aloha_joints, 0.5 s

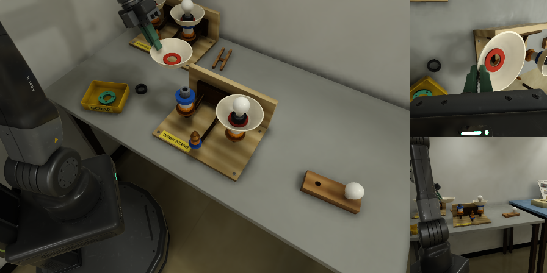R joints -60 21 88 -27 81 27, 400 274 194, 30 -36 -88, 57 -68 47, 4. Torso joints 294. Camera 320 -379 661, 20 53 -83, 95 -32 2
[-1.045, 0.371, 1.542, -0.463, 1.421, 0.465, 0.03, 0.294]

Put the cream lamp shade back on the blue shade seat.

[-0.890, 0.200, 1.731, -0.497, 1.342, 0.342, 0.00, 0.294]
